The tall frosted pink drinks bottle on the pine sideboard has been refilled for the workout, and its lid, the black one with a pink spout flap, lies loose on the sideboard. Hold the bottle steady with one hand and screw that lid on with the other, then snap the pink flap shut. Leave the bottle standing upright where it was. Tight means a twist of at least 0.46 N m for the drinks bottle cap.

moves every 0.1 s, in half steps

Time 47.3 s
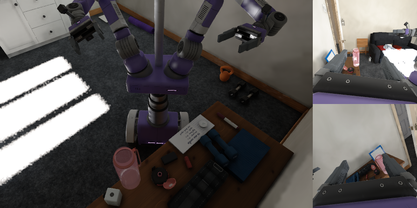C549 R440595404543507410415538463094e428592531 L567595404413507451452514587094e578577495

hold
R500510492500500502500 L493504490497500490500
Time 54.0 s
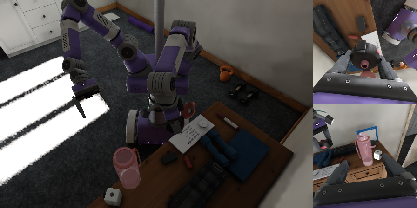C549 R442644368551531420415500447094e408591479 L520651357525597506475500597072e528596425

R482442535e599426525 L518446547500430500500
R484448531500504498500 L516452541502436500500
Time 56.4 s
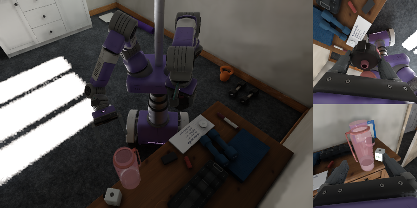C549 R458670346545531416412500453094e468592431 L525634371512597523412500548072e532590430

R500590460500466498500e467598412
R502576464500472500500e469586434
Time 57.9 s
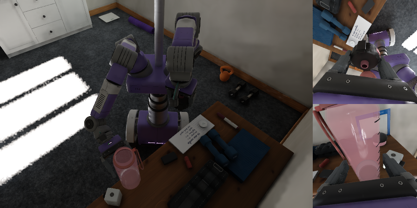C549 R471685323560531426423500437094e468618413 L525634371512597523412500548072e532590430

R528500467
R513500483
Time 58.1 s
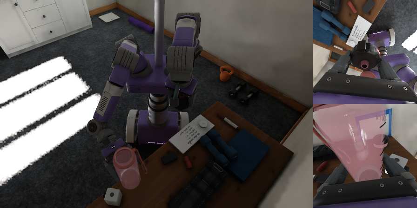C549 R475685319560531426423500437094e469620412 L525634371512597523412500548072e532590429

hold
R500500500
R500498500498500500460
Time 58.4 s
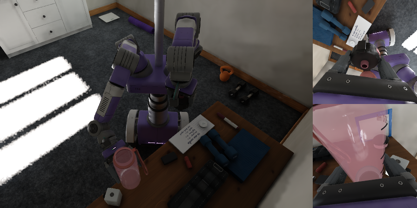C549 R475685318560531426422500437094e469620412 L525634371512597523412500548072e532590429

R500498500500500500460
R500500500500500500460
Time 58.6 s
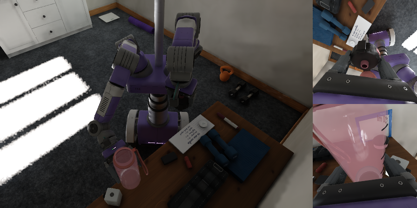C549 R475685318560531426422500437092e469620412 L525634371512597523412500548072e532590429

R500500500500500500460
R500500500500500500490
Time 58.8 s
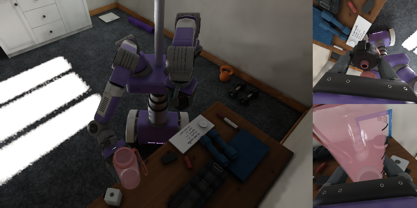C549 R475685318560531426422500437087e469620412 L525634371512597523412500548072e532590429

R500500500500500500490
R500500500500500500490
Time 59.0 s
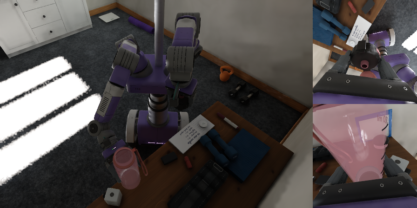C549 R475685318560531426422500437087e469620412 L525634371512597523412500548072e532590429

hold
hold
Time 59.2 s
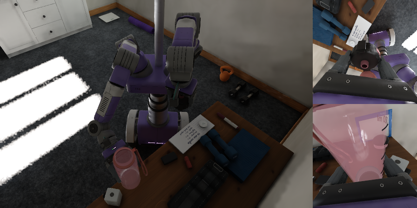C549 R475685318560531426422500437087e469620412 L525634371512597523412500548072e532590429

hold
hold
R511486511500498500500
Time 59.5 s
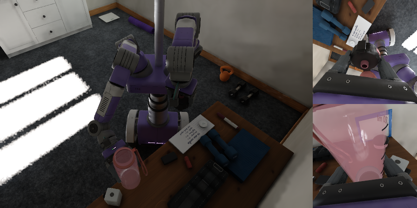C549 R475685319560531426422500437087e469620412 L525634371512597523412500548072e532590429

R527472523500496500500
R548466537498492500500
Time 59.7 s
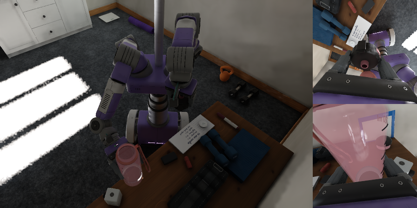C549 R479682322561531427424500435087e471616414 L525634370513597523412500548072e532590429

R562472549500490500500e533462524
R567482554500488500500e537466526
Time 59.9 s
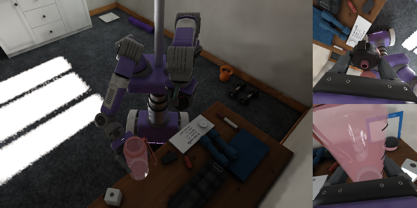C549 R487679328564531430426500432087e474612417 L525634371512597523412500548072e532590429

R567488554500488500500e533470526
R567490556500488500500e529472526 L502500500
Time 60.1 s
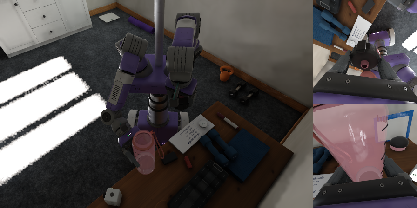C549 R494679333567531433429500429087e478608420 L525634370512597523412500548072e532590429

R567492556500488500500e529474526
R567494556500488498500e529478524 L502500502500498500500
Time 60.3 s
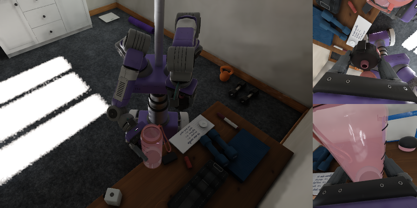C549 R501678340570531436433500426087e481605423 L525634371512597523412500548072e532590429

R567496556500488498500e529482524 L502500500
R567498556500488500500 L504500500500496500500
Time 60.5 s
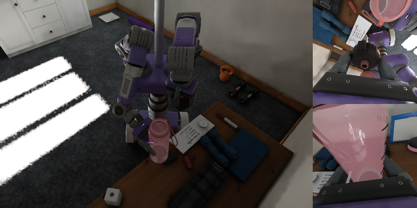C549 R509678346573531439436500423087e485603425 L525634370512597523412500547072e532590429

R567498556500488500500 L506502500500496500500
R567498556498488500500 L508502500500494500500
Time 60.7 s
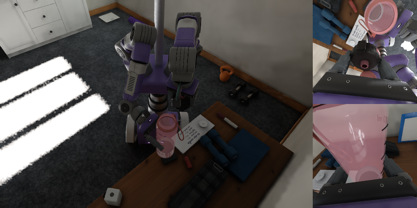C549 R517678352576531443440500420087e488601428 L526634370512597523411500545072e533590429

R567498556500488500500 L508504498500494500500
R565498555500488500500e531490528 L510504499500492500500
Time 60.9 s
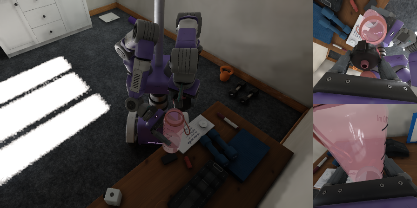C549 R524678358578531446443500418087e490599431 L527635370511597524410500543072e533590429

R561500551500488500500e531494526 L514506499500490500500
R550500543500490500500e523494519 L516506499500488500500
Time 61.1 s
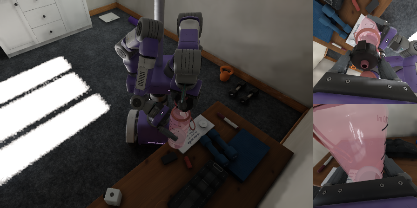C549 R531678364580531450447500415087e494598434 L529635370510596524408500539072e534590429

R536498530 L516506499500486500500
R517498517500496500500 L510504499
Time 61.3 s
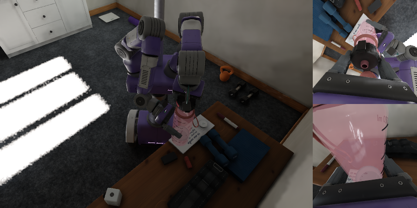C549 R534678366581531451448500415087e496598436 L530636370509596525406500535072e535590429

hold
hold
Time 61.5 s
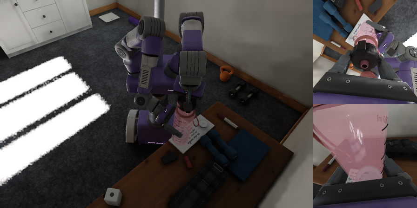C549 R534678367582531452449500414087e496597436 L530636370509596525406500534072e535590429

R500498498
hold
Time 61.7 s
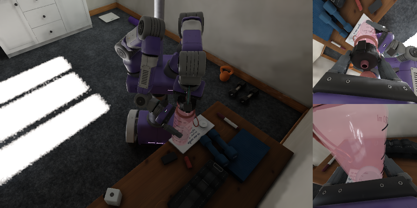C549 R534678366582531452449500414087e496598436 L530636370509596525406500534072e535590429

hold
hold
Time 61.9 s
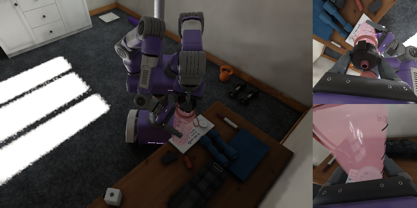C549 R534678366582531452449500414087e496598436 L530636370509596525406500534072e535590429

L500502500
L500504500
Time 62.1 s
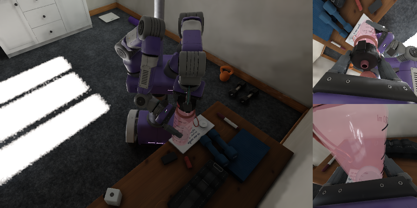C549 R534678366582531452449500414087e496598436 L530636370509596525406500534072e535590429

L500508500
L500510500
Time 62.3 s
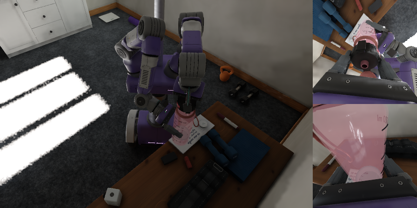C549 R534678366582531452449500414087e496598436 L530638370509596525406500534072e535590429

L500510500
L500510502
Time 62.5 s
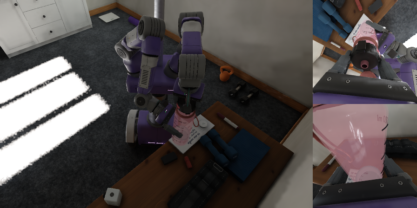C549 R534678366582531452449500414087e496598436 L530639370509596525406500534072e535590429

L500510502
L500510500
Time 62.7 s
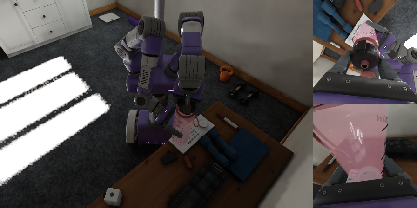C549 R534678366582531452449500414087e496598436 L530640370509596525406500534072e535589429

L500510500
L500510500
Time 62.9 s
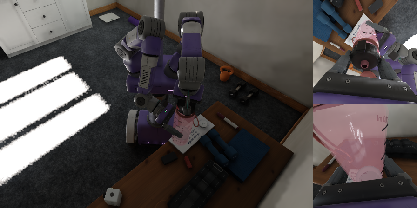C549 R534678366582531452449500414087e496598436 L531641370509596525406500534072e535589429

L500510500
L500512500
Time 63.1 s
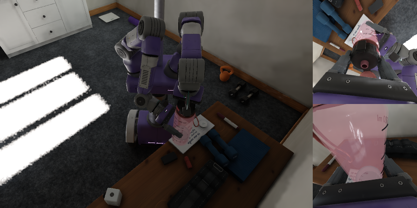C549 R534678366582531452449500414087e496598436 L531642370509596525406500534072e535589429

L500510500
L498510500
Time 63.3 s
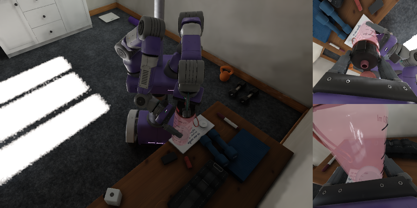C549 R534678366582531452449500414087e496598436 L531643370509596525406500534072e535589430

L498510500
L500512500
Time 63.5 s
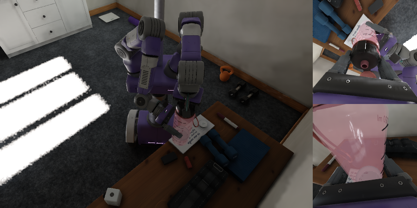C549 R534678366582532452449500414087e496598436 L530644370509596525406500534072e535589429

L500512500
R500498500500500500500 L500500500
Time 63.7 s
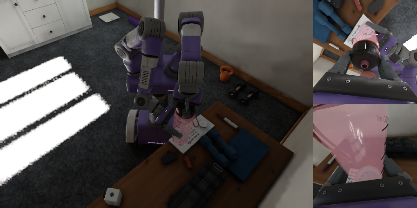C549 R534679366582532452449500414087e496598436 L530644370509596525406500534072e535589429

hold
hold
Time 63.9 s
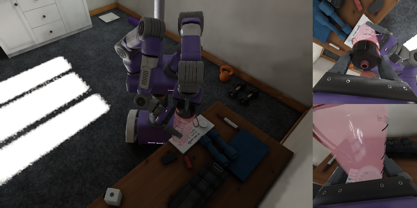C549 R534679366582532452449500414087e496598436 L530644370509596525406500534072e535589429

hold
hold
